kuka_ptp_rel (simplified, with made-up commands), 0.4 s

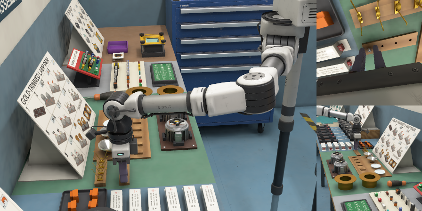R joints -65 90 99 88 89 81 161, 762 208 26, -1 0 -100, -6 -100 0, 20. Torso joints 590. Base. Camera 766 1242 741, -10 -90 -43, -99 12 -2

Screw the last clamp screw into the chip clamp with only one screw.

PTP_REL {A1 -0.02, A2 0.03, A3 -0.01, A4 0.05, A5 -0.02, A6 0.00, A7 -0.52}
GRIP(0.0)
